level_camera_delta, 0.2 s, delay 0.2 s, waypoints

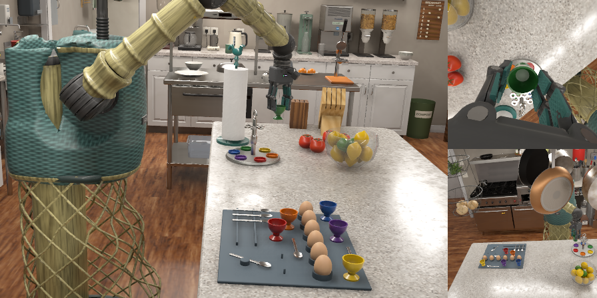R 226 421 2083, -1 100 0, -90 -1 -43, 48. Base. Camera 665, 1 28 96, 100 -4 0

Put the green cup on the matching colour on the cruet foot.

R479488552500503500491 B500500500
